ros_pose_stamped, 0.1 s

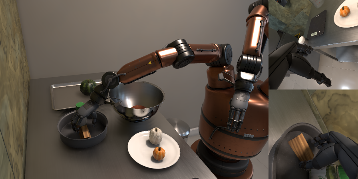R 601 -595 42, 3 -9 -100, 87 -48 7, 58, tips 13 4 105, 18 74 105, 3 75 105, -10 75 102. L 422 -77 140, 0 0 -100, -100 0 0, 81, tips 13 10 103, 18 -89 104, 3 -89 105, -11 -90 102. Camera 1158 -184 590, -82 -32 -47, -39 92 6
right_pose: {position: {x: 0.6007, y: -0.5952, z: 0.0423}, orientation: {x: 0.860, y: 0.508, z: -0.009, w: 0.047}}
right_gripper: {position: 0.0581}
right_thumb: {thumb_x: 0.0130, thumb_y: 0.0040, thumb_z: 0.1049}
right_index: {index_x: 0.0177, index_y: 0.0742, index_z: 0.1054}
right_middle: {middle_x: 0.0033, middle_y: 0.0751, middle_z: 0.1052}
right_ring: {ring_x: -0.0101, ring_y: 0.0751, ring_z: 0.1021}
left_pose: {position: {x: 0.4223, y: -0.0773, z: 0.1402}, orientation: {x: 0.707, y: -0.707, z: 0.000, w: 0.000}}
left_gripper: {position: 0.0806}
left_thumb: {thumb_x: 0.0126, thumb_y: 0.0103, thumb_z: 0.1033}
left_index: {index_x: 0.0178, index_y: -0.0890, index_z: 0.1043}
left_middle: {middle_x: 0.0034, middle_y: -0.0895, middle_z: 0.1053}
left_ring: {ring_x: -0.0106, ring_y: -0.0901, ring_z: 0.1021}

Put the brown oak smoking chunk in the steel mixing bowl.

right_pose: {position: {x: 0.6019, y: -0.5972, z: 0.0219}, orientation: {x: 0.860, y: 0.508, z: -0.008, w: 0.048}}
right_gripper: {position: 0.0517}
right_thumb: {thumb_x: 0.0130, thumb_y: 0.0069, thumb_z: 0.1049}
right_index: {index_x: 0.0178, index_y: 0.0714, index_z: 0.1054}
right_middle: {middle_x: 0.0033, middle_y: 0.0716, middle_z: 0.1052}
right_ring: {ring_x: -0.0101, ring_y: 0.0722, ring_z: 0.1021}
left_pose: {position: {x: 0.4221, y: -0.0773, z: 0.1404}, orientation: {x: 0.707, y: -0.707, z: 0.000, w: 0.000}}
